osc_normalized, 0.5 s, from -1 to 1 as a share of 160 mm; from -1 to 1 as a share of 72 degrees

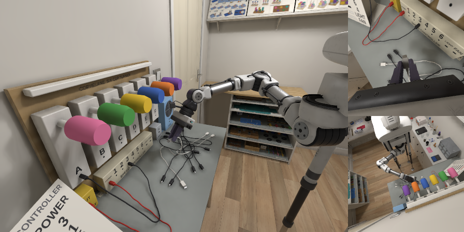R 757 41 983, 31 53 -79, 86 -51 0, 16. Base. Camera 503 604 1391, 36 -83 -43, -92 -39 -2

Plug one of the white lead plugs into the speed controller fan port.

[0.421, -0.110, -0.165, 0.005, 0.003, -0.435, 1.00, 0.000, 0.000, 0.000]
